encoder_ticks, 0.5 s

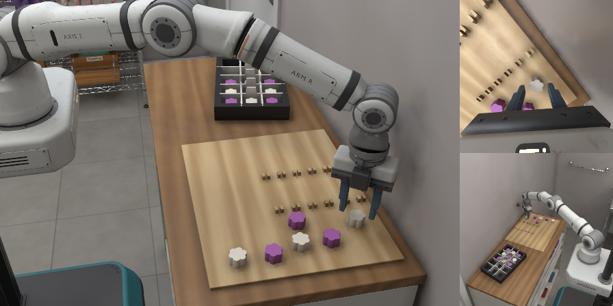R joints 29 72 41 0 67 -83, 711 -367 48, 0 0 -100, 81 -59 0, 46. Torso joints 544. Base. Camera 325 -1080 723, 15 80 -57, 98 -19 -1
2383,2870,2510,2048,2815,1102,46,544,0,0,2048

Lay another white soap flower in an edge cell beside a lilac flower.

2383,2877,2511,2048,2805,1102,46,544,0,0,2048
